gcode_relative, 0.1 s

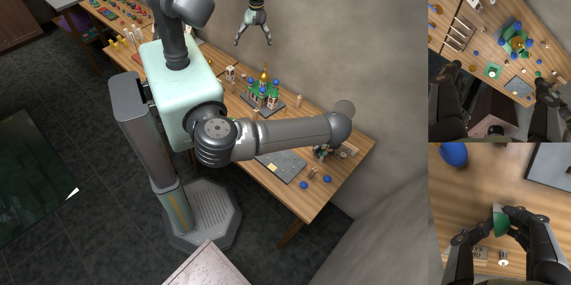R 635 -169 841, 0 0 -100, -66 75 0, 23, tips 0 -17 143, 23 15 145, 0 24 147, -23 17 145. L 455 299 1221, 0 0 -100, 84 -54 0, 126, tips 0 76 145, 23 -74 147, 0 -74 147, -23 -74 147. Base. Camera -33 -574 1865, 16 54 -82, 93 -36 -5

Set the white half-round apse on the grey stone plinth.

T1 G91 G1 X-1.7 Y0.0 Z8.5 A0.0 B0.0 C2.0 S8.3
T1 M100 (thumb) 0.0 -1.5 1.3
T1 M100 (ring) 0.0 1.0 0.3
